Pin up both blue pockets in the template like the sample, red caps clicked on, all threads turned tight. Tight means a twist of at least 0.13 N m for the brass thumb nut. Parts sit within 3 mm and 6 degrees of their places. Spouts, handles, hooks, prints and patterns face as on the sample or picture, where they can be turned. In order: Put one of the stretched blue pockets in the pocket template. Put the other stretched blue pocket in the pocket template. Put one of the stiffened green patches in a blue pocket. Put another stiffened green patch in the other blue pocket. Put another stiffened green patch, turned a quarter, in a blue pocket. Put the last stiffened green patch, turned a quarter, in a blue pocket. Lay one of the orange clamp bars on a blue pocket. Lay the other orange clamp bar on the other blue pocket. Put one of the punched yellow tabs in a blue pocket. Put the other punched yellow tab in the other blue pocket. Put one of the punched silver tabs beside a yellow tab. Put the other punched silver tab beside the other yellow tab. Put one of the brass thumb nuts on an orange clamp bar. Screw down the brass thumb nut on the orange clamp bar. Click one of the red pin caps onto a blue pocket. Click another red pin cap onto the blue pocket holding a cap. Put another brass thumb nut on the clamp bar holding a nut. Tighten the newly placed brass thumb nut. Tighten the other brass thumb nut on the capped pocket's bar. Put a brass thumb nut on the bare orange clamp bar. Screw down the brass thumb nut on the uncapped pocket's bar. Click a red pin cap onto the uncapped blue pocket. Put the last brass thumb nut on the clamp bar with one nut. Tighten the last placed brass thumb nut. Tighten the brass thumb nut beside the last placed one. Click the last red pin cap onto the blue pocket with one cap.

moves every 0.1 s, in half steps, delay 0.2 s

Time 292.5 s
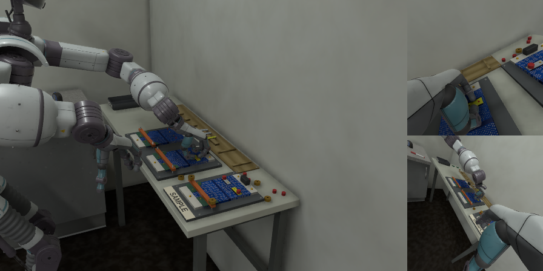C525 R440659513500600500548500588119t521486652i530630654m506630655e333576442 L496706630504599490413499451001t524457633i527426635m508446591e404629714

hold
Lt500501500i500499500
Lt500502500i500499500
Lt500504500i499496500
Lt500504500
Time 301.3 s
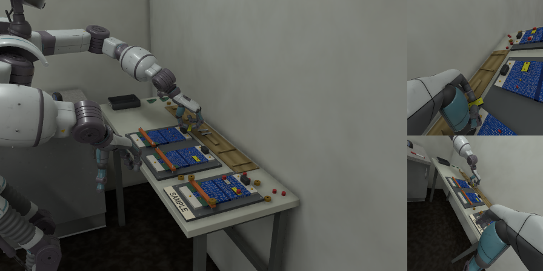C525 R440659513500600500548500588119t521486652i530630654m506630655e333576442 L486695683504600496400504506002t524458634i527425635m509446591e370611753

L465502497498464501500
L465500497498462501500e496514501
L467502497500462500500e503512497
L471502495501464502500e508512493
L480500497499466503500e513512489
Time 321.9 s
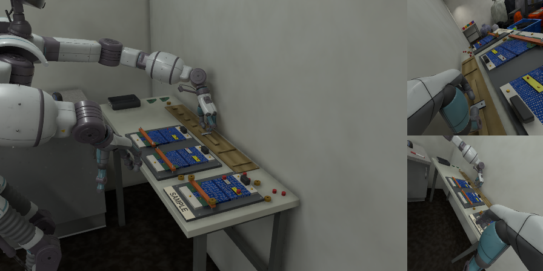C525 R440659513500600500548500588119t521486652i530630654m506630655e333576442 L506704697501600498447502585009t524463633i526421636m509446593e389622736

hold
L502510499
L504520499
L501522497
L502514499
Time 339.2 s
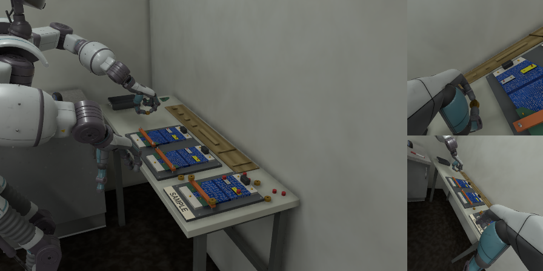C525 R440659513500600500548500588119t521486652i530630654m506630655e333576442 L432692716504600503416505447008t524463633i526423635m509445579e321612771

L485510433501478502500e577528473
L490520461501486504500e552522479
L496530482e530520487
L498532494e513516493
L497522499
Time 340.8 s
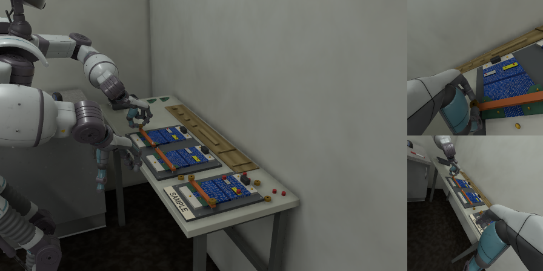C525 R440659513500600500548500588119t521486652i530630654m506630655e333576442 L428700695502600504431504428008t524463633i526423635m509445579e343623764

L502502499500532500500
L502502499500538500500e463476515
L501502502500540500500
L503502501498538501500
L503502501498538501500
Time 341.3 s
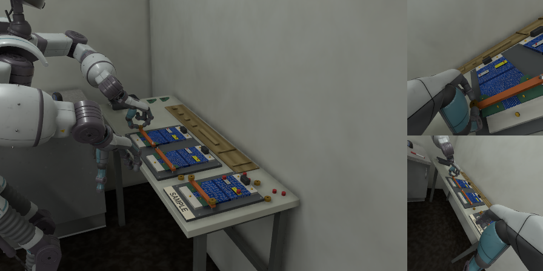C525 R440659513500600500548500588119t521486652i530630654m506630655e333576442 L428701695502600505416505446008t524463633i526424635m509445579e337621766

L503502501497538499500e460476514
L503502501497538499500
L503502501500538500500
L502502499500538500500
L503502501498538501500
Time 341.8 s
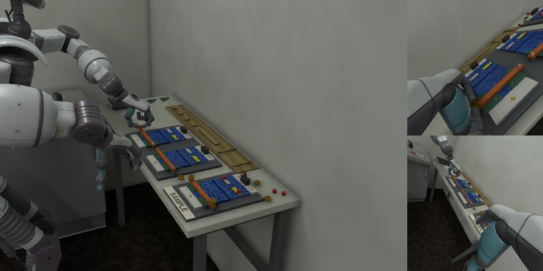C525 R440659513500600500548500588119t521486652i530630654m506630655e333576442 L428701695504600503402504478009t524463633i526424635m509445579e327615770

L503502501498538501500
L502502499498538501500e487472505
L502502499498538501500
L502502499500538500500
L502502499500538500500
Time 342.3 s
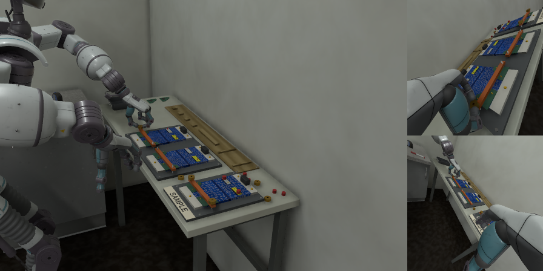C525 R440659513500600500548500588119t521486652i530630654m506630655e333576442 L429701694504600501401504514009t524463633i526424635m509445579e321609771

L500502500499538503500e515458499
L500502500499538503500
L502504499501538502500
L500502500500538500500e520476495
L500502500498538501500e510496499
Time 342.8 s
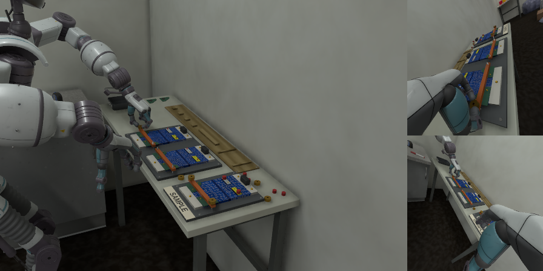C525 R440659513500600500548500588119t521486652i530630654m506630655e333575442 L429701694504600500412504548008t524463633i526424635m509445579e323600771

L500502500499532503500
L500498500501520502500
L500496500
L499494498t501493498i501509496
hold
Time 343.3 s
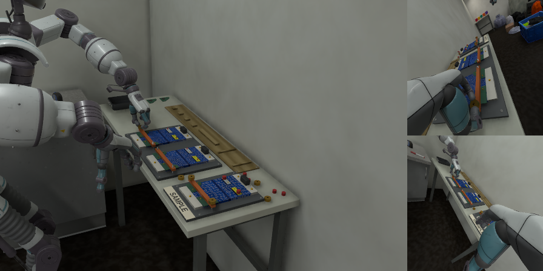C525 R440659513500600500548500588119t521486652i530630654m506630655e333576442 L429701694504600499428504569008t524463633i526423636m509445579e327596771

L500496500t501492497i502510495
hold
hold
hold
L500502500t501493498i501507497
Lt500498499i500503499
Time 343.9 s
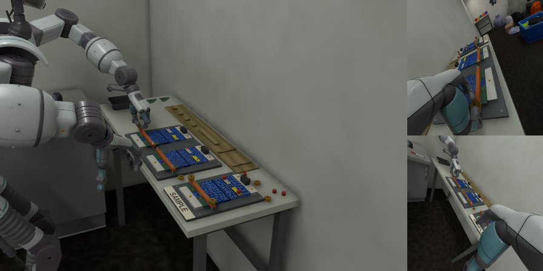C525 R440659513500600500548500588119t521486652i530630654m506630655e333576442 L429700694504600499428504569008t525463634i526424636m509445579e327595771

Lt500501500i500499500
hold
Lt500501500i500499500
Lt500501500i500499500
Lt500504500i499496500
Lt500508501i499491499m500501504
Lt500506500m500500507
Lt500502500i500496500m500500507
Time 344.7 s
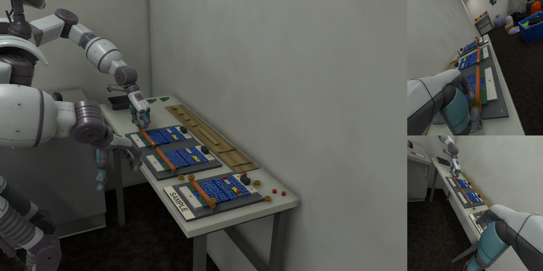C525 R440659513500600500548500588119t521486652i530630654m506630655e333576442 L429701694504600499428504569012t524465633i526421636m509445579e327596771

Lt500497499i500501500m500500510
L500494500m500501507
L500488500t500499500
L500484500t500499500i500502500
L497484499500498500500t500496499i501504499m500500498
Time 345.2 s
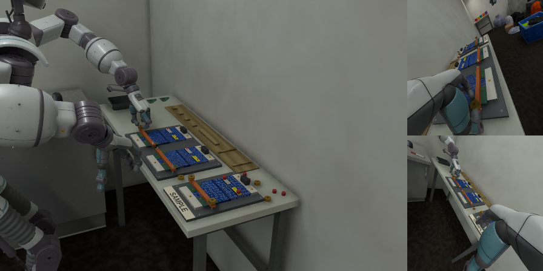C525 R440659513500600500548500588119t521486652i530630654m506630655e333576442 L429700694504600499428504569018t524469633i525415635m509446592e327596771

L496490501503488501500t500501500i500501500m500500501
L495498504505476502500t499500500i500499500
L493502505507472502500t500501501
L492500503509472501500
L495500504509470501500
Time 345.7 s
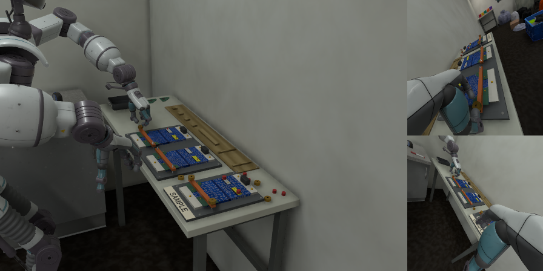C525 R440659513500600500548500588119t521486652i530630654m506630655e333576442 L428697695503600501422502562015t524468633i526418635m509446593e325594771

L495498504507470502500
L495500504507472502500
L495500504509474501500
L496500501506484500500
L498500501502494499500
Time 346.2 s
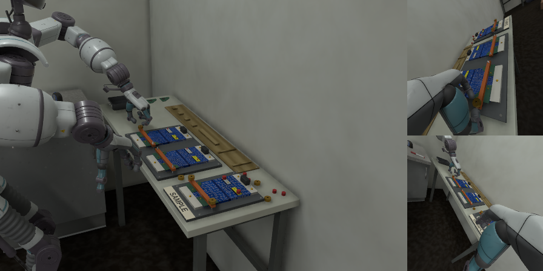C525 R440659513500600500548500588119t521486652i530630654m506630655e333576442 L426697696500600508408496539016t524467634i526417635m509446593e323600771

hold
hold
L500508500
L497514499e508498497
L493510492e506500498
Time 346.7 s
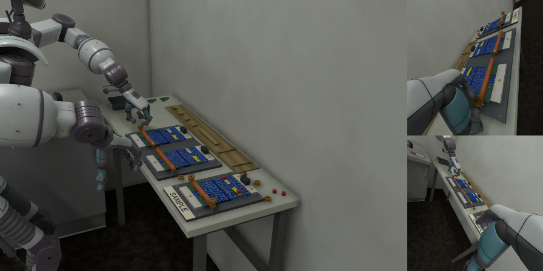C525 R440659513500600500548500588119t521486652i530630654m506630655e333576442 L426697696499599510405496532016t524467634i526417635m509446593e323601771

L486506486
L480506490501500502500
L475504502i500499502
L478504516
L487506524
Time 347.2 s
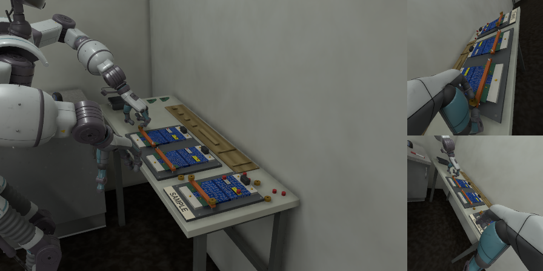C525 R440659513500600500548500588119t521486652i530630654m506630655e333576442 L424699694499599511405496532015t524467634i526417634m509446593e322602771

L501506527
L515506524i499499501
L526506512
L527506499i499497502
L523504486
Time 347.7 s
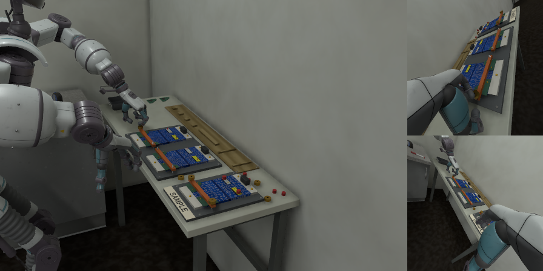C525 R440659513500600500548500588119t521486652i530630654m506630655e333576442 L422699699499599511405496532015t524468634i526418634m509446593e318601772

L513504476i499495503e530500496
L499504473e522500496
L486506477i499494503
L476506487i499495503
L471506497
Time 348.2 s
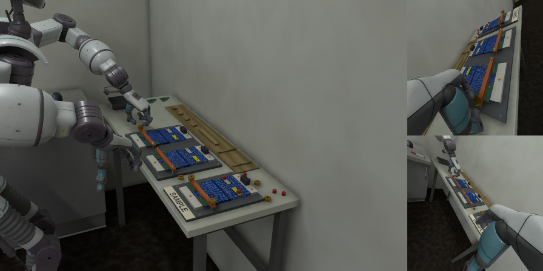C525 R440659513500600500548500588119t521486652i530630654m506630655e333576442 L426699696499599511405495532015t524467634i526418635m509446593e324601771

L474508511
L483510523
L497510529
L512510528i500500501
L525510517i499500501
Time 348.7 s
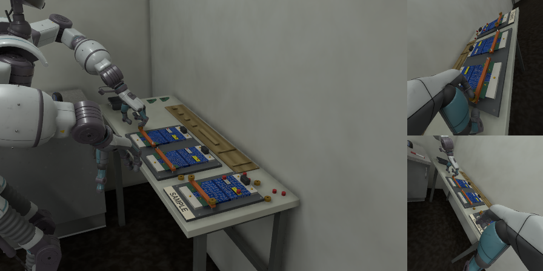C525 R440659512500600500548500588119t521486652i530630654m506630655e333576442 L421698696499599510405496532017t524467634i525414636m509446593e318602772

L529508505e534496494
L524506489e535494496
L515506478i499495503
L501506472
L487506475i499494503
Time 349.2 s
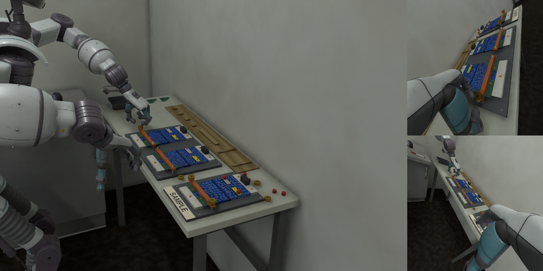C525 R440659513500600500548500588119t521486652i530630654m506630655e333576442 L426699699499599510405496532015t524468634i526419635m509446593e322601772

L478506485
L471508497i499495502
L474508511
L482510521
L495510529i500500501
